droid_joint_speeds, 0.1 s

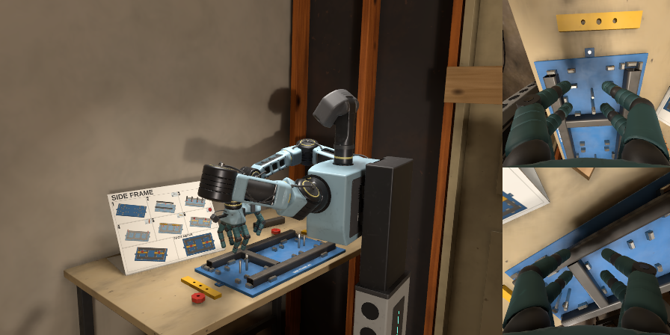R joints 102 13 -105 95 -79 77 25, 423 15 955, 0 -1 -100, -59 -80 1, 42, tips 18 -29 131, 19 29 131, -19 29 131, -19 -29 131. L joints 132 66 -132 137 -80 77 52, 336 223 981, 0 -1 -100, 98 -20 0, 42, tips 18 29 131, 19 -29 131, -19 -29 131, -19 30 131. Torso joints 703. Base. Camera -568 1342 1531, 59 -79 -19, -80 -60 1

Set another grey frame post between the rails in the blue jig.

[0.01, 0.00, 0.00, 0.03, 0.00, 0.00, 0.03, 0.62, 0.000, 0.000, 0.000, 0.000, 0.000, 0.000, 0.000, 0.000, 0.000, 0.000, 0.000, 0.000, 0.02, 0.03, 0.00, 0.03, -0.01, 0.01, 0.01, 0.62, 0.000, 0.000, 0.000, 0.000, 0.000, 0.000, 0.000, 0.000, 0.000, 0.000, 0.000, 0.000, 0.000, 0.120, -0.041, -0.50]
